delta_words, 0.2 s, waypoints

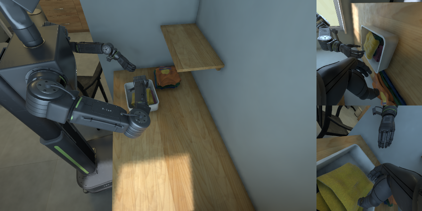R -87 749 717, 19 98 5, -22 -1 98, 56, tips 12 5 104, 18 73 105, 3 73 106, -10 74 102, -23 75 92. L -177 707 910, 68 63 37, -38 -13 92, 40, tips 13 -13 105, 18 -66 105, 3 -66 105, -11 -66 102, -23 -67 92. Base. Camera 864, 1 78 62, 100 -2 0

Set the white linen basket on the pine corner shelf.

R left 5 up 10 near 21 tipaway 1 tipright 5 close 1t500500500i500500500m500501499r500500500l500500500 L right 0 tipaway 0t500500500m501500500l500500500 B500499500
